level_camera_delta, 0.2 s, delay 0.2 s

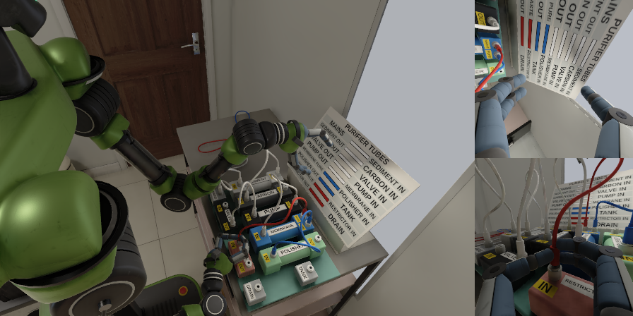R 18 820 470, 62 -14 77, 77 -8 -64, 3, tips 0 -9 124, 12 11 131, -12 12 132. L 241 557 583, 74 67 4, 61 -69 39, 86, tips 0 52 146, 12 -51 147, -12 -51 147. Base. Camera 1757, 1 70 72, 100 -1 0

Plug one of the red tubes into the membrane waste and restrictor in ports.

R499517498499500501497t500518486i500480486m500478484 L501500500500500500499t500500500i500500500m500500500 B500500500
